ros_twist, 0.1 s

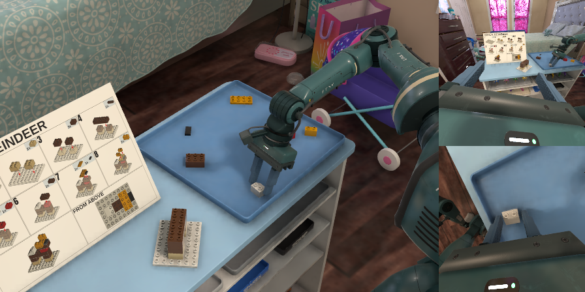R 380 -310 29, 23 20 -95, 64 -77 -1, 41. L 361 292 266, 63 -78 -7, -77 -59 -24, 110. Base. Camera 482 741 1039, 0 -76 -65, -100 -1 2

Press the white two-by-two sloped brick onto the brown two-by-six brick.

right_twist: {linear: {x: 0.003, y: -0.006, z: 0.001}, angular: {x: 0.00, y: 0.00, z: 0.00}}
right_gripper: {position: 0.041}
left_twist: {linear: {x: 0.000, y: 0.000, z: 0.000}, angular: {x: 0.00, y: 0.00, z: 0.00}}
left_gripper: {position: 0.110}
cmd_vel: {linear: {x: 0.000, y: 0.000}, angular: {z: 0.00}}
